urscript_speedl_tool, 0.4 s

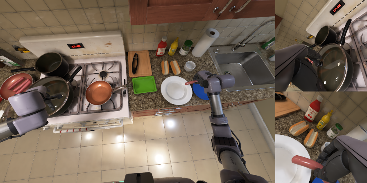R 432 670 344, 1 100 1, -7 0 100, 11, tips 15 33 125, 21 59 126, 5 59 125, -11 53 122, -29 54 109. L -478 523 156, -28 95 -15, 56 3 -83, 96, tips 15 12 123, 26 -105 124, 5 -106 125, -16 -106 122, -40 -102 103. Base. Camera 818, 0 93 36, 100 0 0

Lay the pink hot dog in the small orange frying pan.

speedl(in_tool([0.205, 0.046, -0.063, 0.00, 0.00, 0.00]), a=5) # right
rq_move(255) # right
set_thumb([0.000, 0.000, 0.000]) # right
set_index([0.000, 0.000, 0.000]) # right
set_middle([0.000, 0.000, 0.000]) # right
set_ring([0.000, 0.000, 0.000]) # right
set_little([0.000, 0.000, 0.000]) # right
speedl(in_tool([0.000, 0.000, 0.000, 0.00, 0.00, 0.00]), a=5) # left
rq_move(0) # left
set_thumb([0.000, 0.000, 0.000]) # left
set_index([0.000, 0.000, 0.000]) # left
set_middle([0.000, 0.000, 0.000]) # left
set_ring([0.000, 0.000, 0.000]) # left
set_little([0.000, 0.000, 0.000]) # left
set_base([0.000, 0.000, 0.000])
